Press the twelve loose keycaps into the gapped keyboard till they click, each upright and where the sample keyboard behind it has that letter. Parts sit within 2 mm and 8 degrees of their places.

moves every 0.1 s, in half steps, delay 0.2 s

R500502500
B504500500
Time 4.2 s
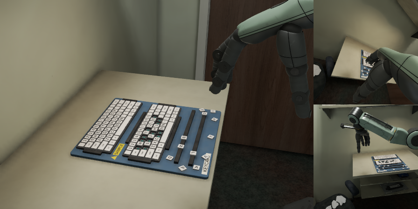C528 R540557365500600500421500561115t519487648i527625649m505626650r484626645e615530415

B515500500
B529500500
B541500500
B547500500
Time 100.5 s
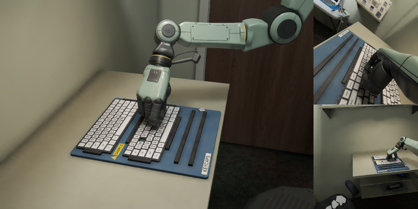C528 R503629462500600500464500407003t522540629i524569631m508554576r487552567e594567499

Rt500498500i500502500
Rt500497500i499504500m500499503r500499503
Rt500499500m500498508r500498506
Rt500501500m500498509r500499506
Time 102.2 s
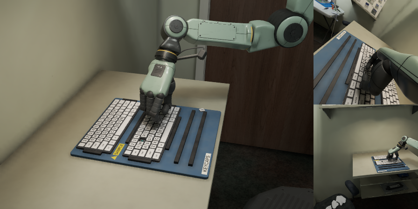C528 R506625464500600500452500412009t522536628i524577630m508552590r487548580e602570500

R567504543502568499500
R565504544502568499500
R563504542500564500500
R559504539500562500500
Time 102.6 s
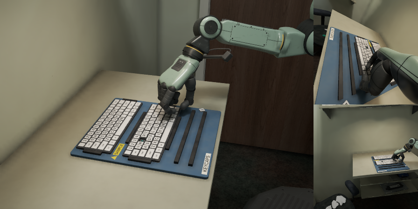C528 R520625473500600500417500444010t522536628i524577630m508552590r487548580e627578502

R557506538502560499500
R549510532502550499500
R533512523502534499500
R519512513502520499500
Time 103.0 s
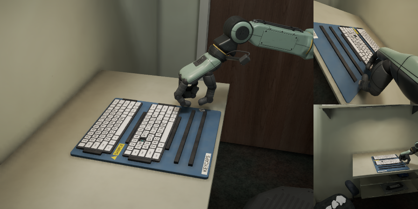C528 R533625482500600499401500489010t522536628i524577630m508552590r487548580e647579504

R508508504502508499500
hold
hold
R500516494
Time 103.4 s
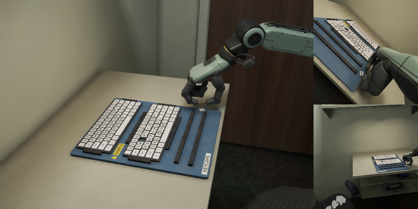C528 R538627485500600500400500507010t522536628i524577630m508552590r487548580e653579505

R500526487
R501522489501500497500
R501514496t500501500i500499500
R500510500t500505500i500496500
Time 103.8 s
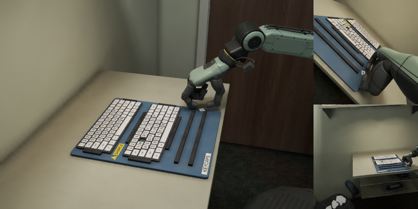C528 R538629484500600500400500506010t522536628i524577630m508552590r487548580e652579505

hold
R500504500i500495500
Ri501495500
hold
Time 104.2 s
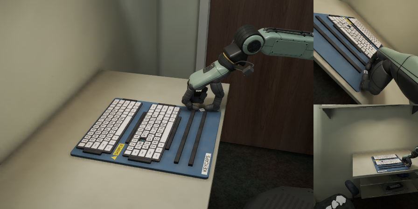C528 R538631483501600501400501507005t522539628i524575630m508552590r487548580e652579505

Rt500501500i501495500
Rt500503500i500495500
Rt500499500i500499500
Rt500501498i500498498m500500499r500500499
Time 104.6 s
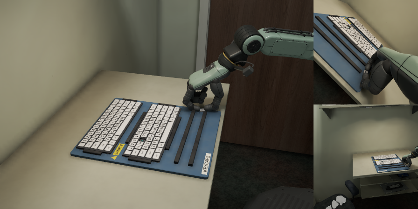C528 R538631483501600500400501507002t522541628i525571631m508552590r487548580e652579505

Rt500504497i501496497m500500496r500500496
R501502502t501505497i501495497
R501496502m500500496r500500496
R500490500t500506498i501494498m500500496r500500497
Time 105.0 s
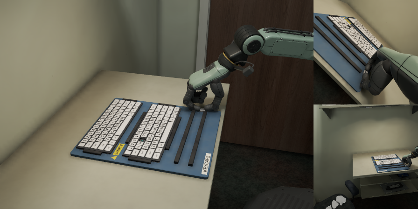C528 R538631483501600500400501507002t522540628i524570630m508552588r487549578e652579505

R499484498t500504499i501496499m500500496r500500497
R497482497t499503499i500498499m500500496r500500497
R482482485500502500500t500502499m500500497r500501497
R463482466500506500500m500501498
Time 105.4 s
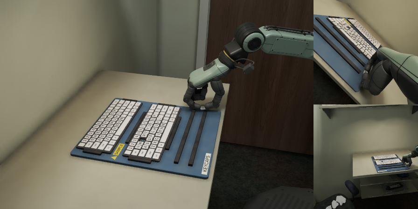C528 R538629483501600500400501507002t523540628i525570631m508552583r487549574e652579505

R436490441500512500500
R415498421500516500500t500503499i500497499r500501500
R405502412500518500500
R405502412498518501500t500504498i501496498m500500499r500501499
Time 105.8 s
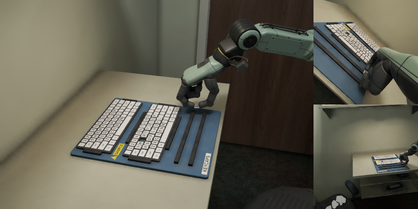C528 R530625476501600500401501511002t522540628i524570631m508553580r487550571e642579503

R408500413499516503500m500500498r500501498
R411500416499516503500t500505498i501494497m500500497r500501497
R420504424499514503500t501506498
R429508433501512502500m500501498
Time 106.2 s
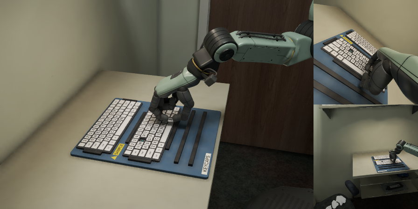C528 R509625456501600500403501525002t522541628i524570631m508553579r487551570e617575490

R448512452500510500500
R467516471498506501500
R485514488
hold
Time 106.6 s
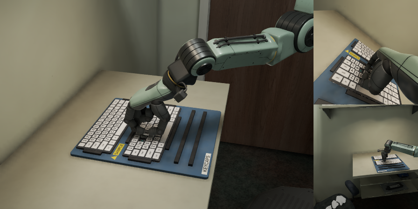C528 R494626442501600501406501534002t523541629i524570631m508554576r487551568e598565478

R501502502t500505498i501496498
Rt500503499i501497499m500499501
Rm500499503r500499502
Rr500499503
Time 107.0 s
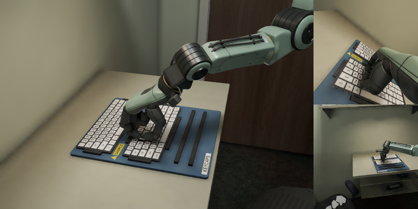C528 R492628440500600500406500535002t522541629i524570631m508554576r487551568e596563476

Rm500500503
R499506503500498500500
R499510503500496500500
hold
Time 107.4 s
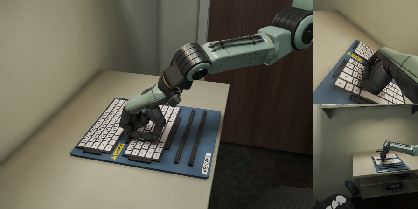C528 R492628440500600500406500535002t523541629i525570631m508553579r487550571e596564476

Rt500502499i500498499
Rt500501500i500499500
Rt500499500i500501500
hold
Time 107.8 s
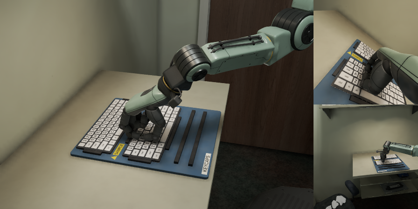C528 R492629440500600500406500533002t523541629i525570631m508553580r487550571e596564477

Rt500498500i500502500
Rt500498500i499504500m500499504r500499504
Rt500499500i499503500m500499506r500499506
Rm500500507r500499506
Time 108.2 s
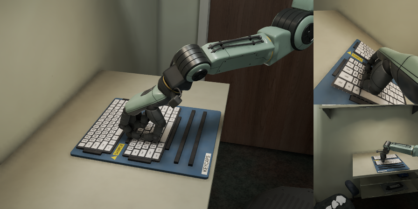C528 R492629440500600500406500533004t522540629i525571631m508553580r487550571e596564477

Rt500501500m500500505r500499505
hold
Rm500500502
Rr500500501
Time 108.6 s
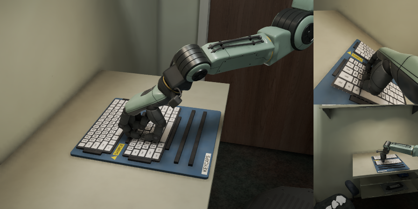C528 R492629440500600500406500533006t522539629i524574631m508553587r487549578e596564477

hold
R500500500m500500501
R500494500
R503488508501498502500
R510484522502498506500
R518482547502498512500
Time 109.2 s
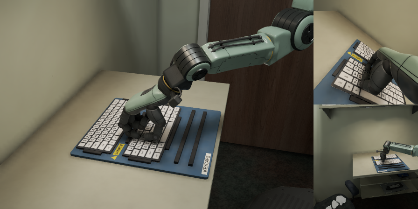C528 R492628440500600500406500533005t523539629i524574631m508552589r487548580e596564477

R529484573502496518500
R537486591504496524500
R540484601504496526500
R537480599502494525500
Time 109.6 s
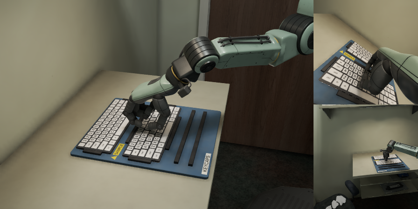C528 R495624450492600501405492531005t523539629i524574631m508552589r487548580e606570484

R534480590503494522500
R529484575503496520500
R519492551503498514500
R510496528503500508500
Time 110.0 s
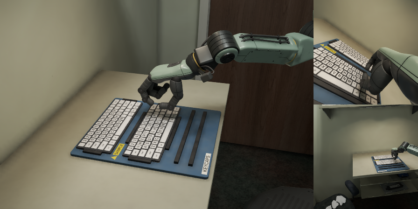C528 R502619471473596502407474527005t522539629i524574631m508552589r487548580e627578497

R504500511
hold
hold
R500502500
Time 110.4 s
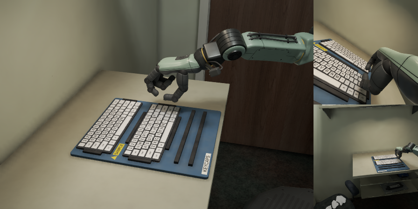C528 R505617479467594503409467526005t522539629i524574631m508552589r487548580e634579500

Rt501500500i500501500
Rt520510503i499513507m500498509r500499503
Rt545529497i497550510m498519543r499503527
Rt554549483i505577498m496575559r495541560
Rt537561466i508575482m498626523r491604547
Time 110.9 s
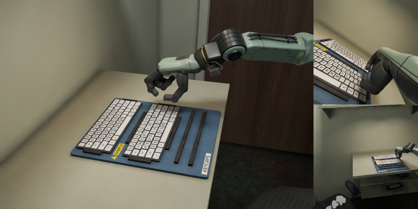C528 R505617479467594503409467526004t527541630i523577633m508552592r487548580e634579500

Rt502560460i509543480m500606492r492615511
Rt487540472i507515489r496580480
Rt489518486i505506494m501514489r499531480
Rt496499503i498487512m500492506r500507494
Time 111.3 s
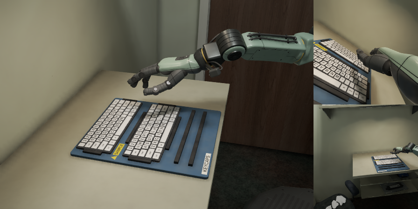C528 R505617479467594503409467526040t583605601i529663625m505666638r478640640e634579500

Rt498479513i489448529m499443523r501471517
Rt487462517i489410530m500390500r505408515
Rt472449508i496410513m502392454r508385471
Rt464450495i500445500r508417439
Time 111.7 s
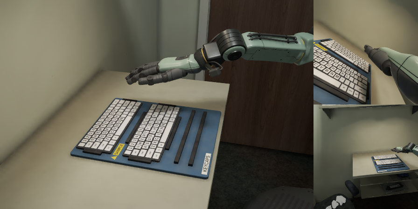C528 R505617479467594503409467526018t569617596i528649637m505660640r478663626e634579500

Rt473468494i501479496
Rt484482496i500493498m501497491r501497478
Rt492496495i501496499m501500494r500500495
R498508494t498498498
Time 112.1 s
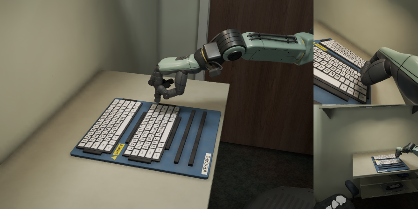C528 R505617479467594503409467526000t538559603i522562650m507553596r486548585e634579500

R493522479t498499498m500500497r500500499
R491534467t498500498
R492534469
R494526477t499501498
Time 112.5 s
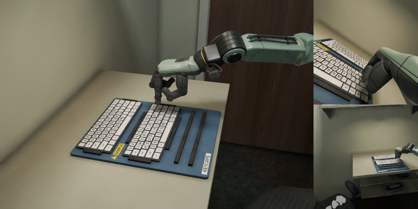C528 R504619477467594503409467526000t529552600i523559649m508553590r486548580e633578500

R498524488
R499524498
R501522502
R501528502t500500499
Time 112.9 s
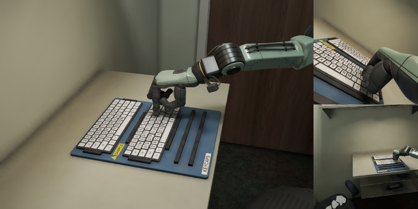C528 R503625471467594503409467526000t527553598i523558649m508552590r487548580e630578498

R500530500
Ri500499500
hold
hold
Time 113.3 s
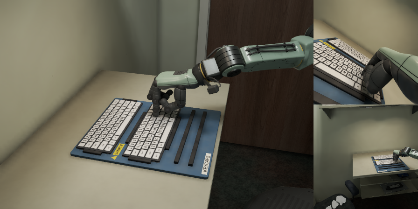C528 R503625471465594503410465526000t527553597i523558649m508552590r487548580e630578498

R501508502i500498499
R502490499
R509486489499500498500
R520492477
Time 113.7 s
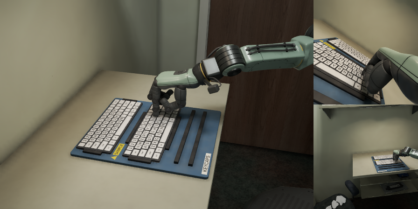C528 R503625471466594503409467526000t527553597i523558649m508552590r487548580e631578498

R520502478i500501501
R510508486
R503518495i500500501
R499526498
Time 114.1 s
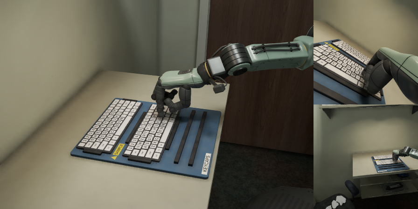C528 R506623467466594503409467526000t527553597i523557649m508552590r487548580e632578498

R500528500
R502536499i500501500
R500538500i500501501
R501534502i500502501
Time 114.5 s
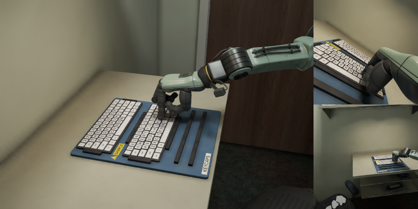C528 R506625467465594502410465526000t527552597i523557649m508552590r487548580e632578498

R501512502
R499490498i499500500
R494486487i500499500
R492490477
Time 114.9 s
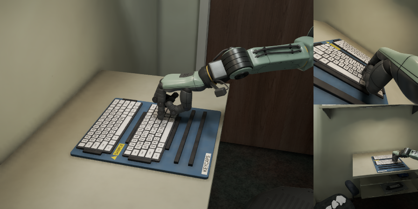C528 R507625467466594502410466526000t527553597i523559649m508552590r487548580e632578498

R496502480i500499500
R496508489
R497518492
R499526498
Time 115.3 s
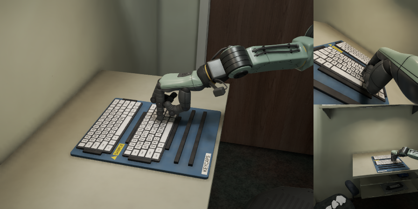C528 R505624463466594503409467526000t527553597i523557649m508552590r487548580e630578497

R502528499
R503534501i500499500
R501538502i500499500
R499534503i500499500
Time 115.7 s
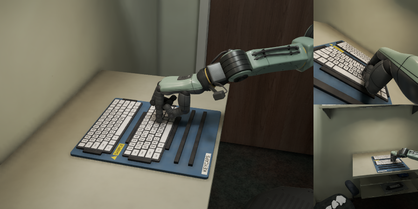C528 R505625462465594502410465526000t527553597i523558649m508552590r487548580e629578496

R501512502
R497490497
R477486474
R461490452
